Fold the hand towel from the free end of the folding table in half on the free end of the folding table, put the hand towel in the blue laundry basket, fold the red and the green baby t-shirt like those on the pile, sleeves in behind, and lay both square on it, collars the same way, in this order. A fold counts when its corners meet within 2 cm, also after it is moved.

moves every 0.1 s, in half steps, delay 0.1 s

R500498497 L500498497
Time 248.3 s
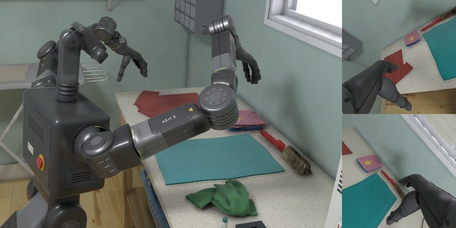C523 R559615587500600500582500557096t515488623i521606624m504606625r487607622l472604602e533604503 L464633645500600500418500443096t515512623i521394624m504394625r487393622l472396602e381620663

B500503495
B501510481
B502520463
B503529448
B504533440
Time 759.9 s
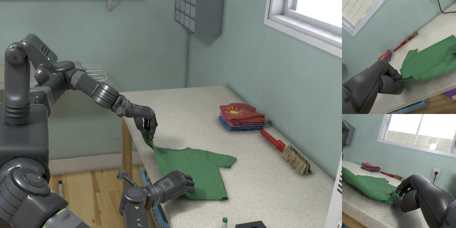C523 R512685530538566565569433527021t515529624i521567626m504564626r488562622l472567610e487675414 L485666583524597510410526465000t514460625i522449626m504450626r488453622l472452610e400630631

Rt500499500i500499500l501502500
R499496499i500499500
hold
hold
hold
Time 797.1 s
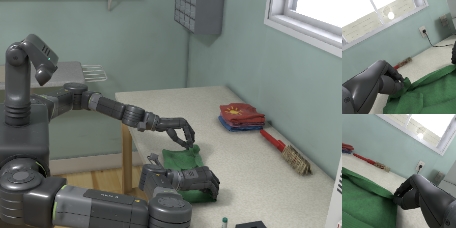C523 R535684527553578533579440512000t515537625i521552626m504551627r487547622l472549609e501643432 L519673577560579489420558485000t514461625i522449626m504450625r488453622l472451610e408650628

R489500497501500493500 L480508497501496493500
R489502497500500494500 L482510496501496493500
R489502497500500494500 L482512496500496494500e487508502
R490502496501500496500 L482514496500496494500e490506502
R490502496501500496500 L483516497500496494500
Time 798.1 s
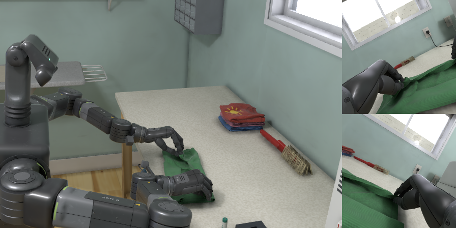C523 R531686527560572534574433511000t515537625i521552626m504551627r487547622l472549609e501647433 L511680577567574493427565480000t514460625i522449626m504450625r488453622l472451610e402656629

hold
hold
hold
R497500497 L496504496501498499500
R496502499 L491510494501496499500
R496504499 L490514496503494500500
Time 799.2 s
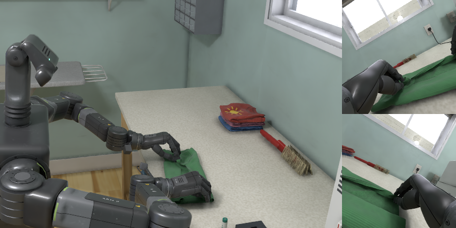C523 R530687527560572534574433511000t515537625i521552626m504551627r487547622l472549609e501648433 L508685576569573499429567478000t514460625i522449626m504450625r488453622l472451610e402660627

hold
L500496497
hold
Rt502519493i499491496m501494496r500502500l500502500 L501496499t503483493i498511496m500502498r499498500l500499500
R501494499t501507497i500500499m500503499r499510501l499507501e500490503 L503494500t502494497i498501499m500495500r499490501l499495500
R504492499t501495499i500510500m500511500r500515501l499517501 L504492499t501508499i499490500m500487500r500486500l499485500
R507490499t500490499i500513499m500513499r500515500l500516500 L504492499t501512500i499489500m500486501r500486500l500484500
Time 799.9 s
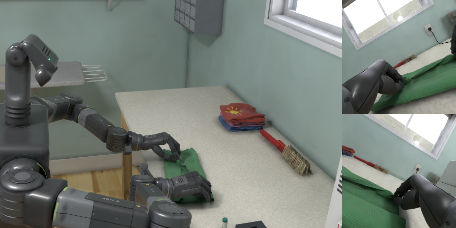C523 R530686527560572534574433511001t515538624i521554626m504554626r487553623l471554610e501646433 L509684576569573499429567478000t513461624i521448626m504447625r487447622l472447609e403659627

R506494497t500488501i500513500m500512499r501507499 L506492500t502514500i500485499m500489500r501493499l501490500
R507492499t500493501i500506500r500506499l501505499 L506490500t500507500i500491499r500493499l501494500
Rt500498500m500502500 L503492500t500502500
hold
hold
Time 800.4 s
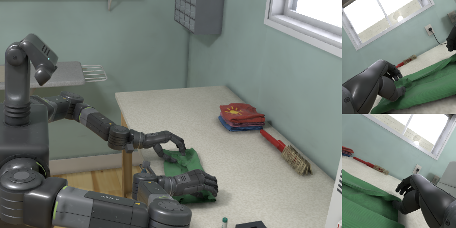C523 R532685527560572534574433511024t515527624i521566625m504567625r487566622l472569609e501646433 L510683577569573499429567478025t515473624i521433625m504433625r487434621l472432610e403659627

Li500501500
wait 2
R496496499499500510500 L506498497497502511500
R494496500499500518500 L511498497497506523500
R494496500497500523500 L513496496496508527500
R494500500496500521500 L513498496496510527500
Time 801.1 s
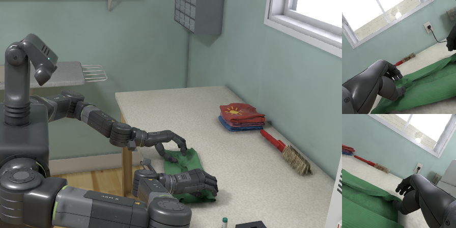C523 R531685527556576533578438511024t515527624i521566625m504566625r487567622l472569609e501645433 L512683577563578497424561479025t515473624i521434625m504433625r487433621l472432610e405657628

R494498500496500521500e503482497 L513496496495510528500
R494496500497500523500 L511496497495508526500
R496496499497500523500 L507496496496508524500
R496496499497500523500 L501498496497508523500
R496496499497500523500 L500498497499508521500
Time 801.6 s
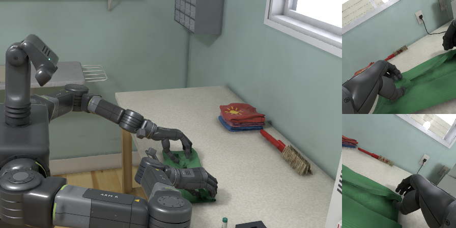C523 R530686527537588530589457513024t515527624i521566625m504566625r487567622l472569609e501641432 L514684576541591488409539484025t515473624i521434625m504433625r487433621l472432610e411649628

R497496497496500524500 L500500497500508520500e514476500
R499496499496500524500 L500498497499508518500
R499494499499500524500e500480500 L501498496497508520500
R497496497499500524500 L503500497499508521500
R497496497497500523500 L500500497500508520500
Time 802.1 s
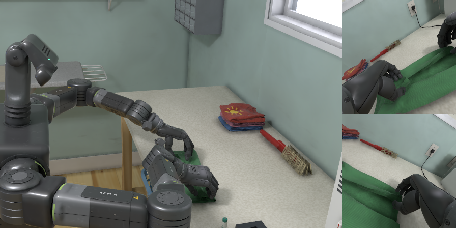C523 R528686527518594528596478514024t515527624i521566625m504566625r487567622l472569609e501637431 L514685575523596484403521490025t515473624i521434625m504433625r487433621l472432610e415644627

R491496497497500517500 L490500496500506514500
R486496497 L480498492500502508500
R482498496499500504500 L473496493500500506500
R482498496499500504500 L474496492500500506500
R484496496500500506500 L476498493
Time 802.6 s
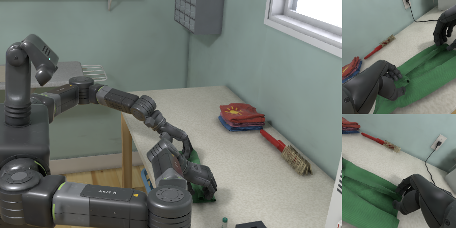C523 R526686527508596526598488515024t515527624i521566625m504566625r487567622l472569609e502636431 L510685575513598484401512493025t515473624i521434625m504433625r487433621l472432610e415643627

R486496494500500506500 L477498492499500504500
R486498494 L474498492
R484498496 L474498492
R484496496 L474498492
R486496497 L476498493
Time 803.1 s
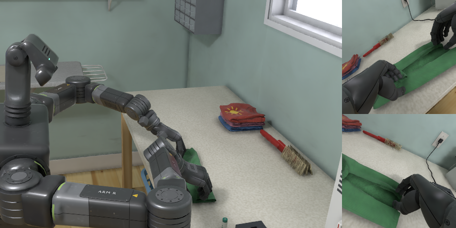C523 R522686526504597526599492515024t515527624i521566625m504566625r487567622l472569609e501636431 L504685573510598483401509493025t515473624i521434625m504433625r487433621l472432610e412642628

R486498497 L477498492
R486496497 L477496492
R489488497 L483486495
R493478496 L490478496
R494474497 L494474497
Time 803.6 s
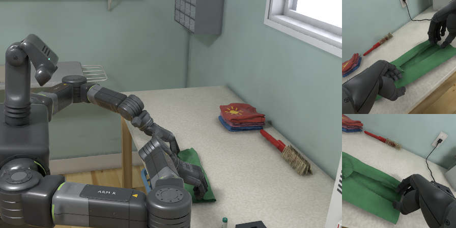C523 R519684526504597526599492515024t515527624i521566625m504566625r487567622l472569609e501635431 L499684572510598483401509493025t515473624i521434625m504433625r487433621l472432610e409642629

R496474496e500480500 L493474496e501484499
R494474497 L494474497
R494474497 L494474497
R494474497 L494474497
R497474497 L494474497
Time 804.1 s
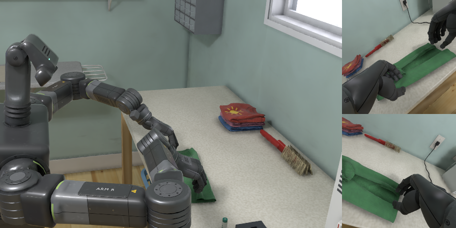C523 R518678526504597526599492515024t515527624i521566625m504566625r487567622l472569609e501631431 L497678571510598483401509493025t515473624i521434625m504433625r487433621l472432610e408639630

R497474497 L494474497
R494476497 L494476497
R496482499 L496484496
L497492497
hold
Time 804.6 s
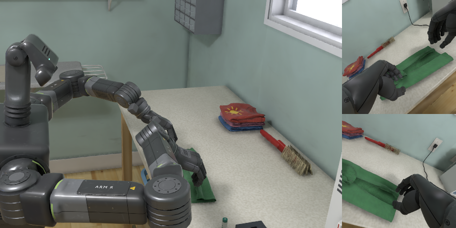C523 R517673526504597526599492515024t515527624i521566625m504566625r487567622l472569609e501629431 L496673571510598483401509493025t515473624i521434625m504433625r487433621l472432610e408637630

hold
hold
L517494522503502503500
L534490545504504504500
L543486556504506504500
L543486556504506504500
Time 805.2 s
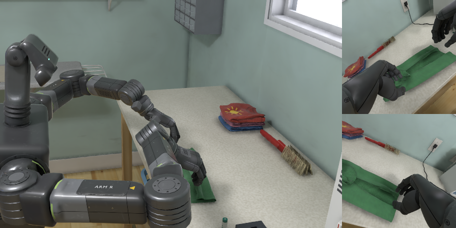C523 R517673526504597526599492515024t515527624i521566625m504566625r487567622l472569609e501629431 L500672576508598484400507494025t515473624i521434625m504433625r487433621l472432610e409637629

L543486556504506504500
L542486555504504504500
L542486555504504504500e524490493
R499498496 L542486558504506504500e525488491
L542486558504506504500
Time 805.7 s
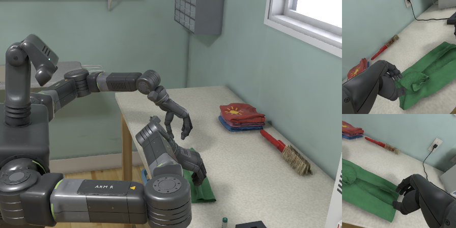C523 R517673526504597525599492515024t515527624i521566625m504566625r487567622l472569609e501629430 L512669593502599487400502500025t515473624i521434625m504433625r487433621l472432610e415635628

L539488552504504504500
L526492531
L509496511503502500500
L499496499
hold
